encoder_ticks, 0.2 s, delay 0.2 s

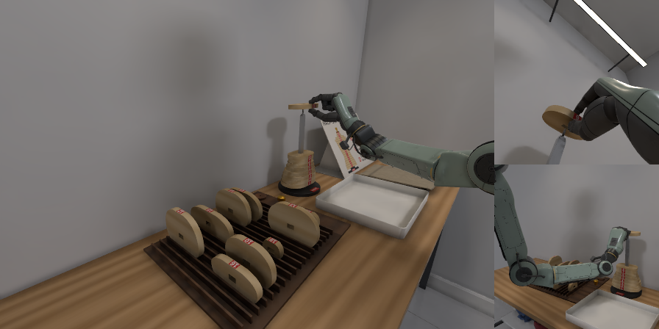R joints 42 4 85 148 -47 -136, 607 -305 349, 98 -21 0, 0 -4 100, 1, tips 20 42 148, 21 71 150, 8 54 75, -13 51 67. Torso joints 741. Camera 285 552 416, 57 -76 -31, -81 -59 -2
2529,2091,3014,3730,1518,503,1,20,42,148,21,71,150,8,54,75,-13,51,67,741

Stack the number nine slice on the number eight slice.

2521,2104,2941,3787,1459,438,0,23,61,142,24,52,143,8,54,75,-13,51,68,741
